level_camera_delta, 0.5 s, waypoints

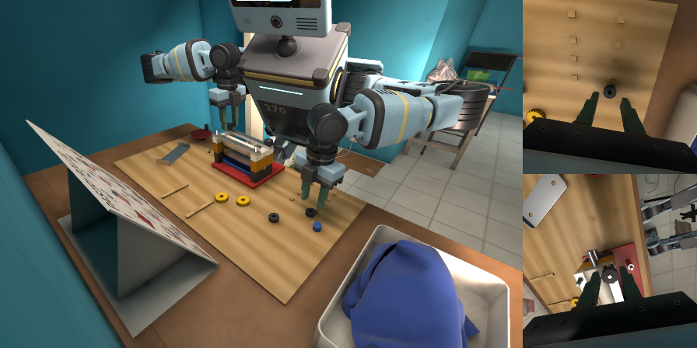R -99 322 779, 1 100 0, 70 -1 71, 35. L 140 405 493, 0 100 0, 66 0 -75, 39. Base. Camera 470, 1 55 83, 100 -2 0

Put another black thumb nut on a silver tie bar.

R500500500500519500481 L500500500 B500500500
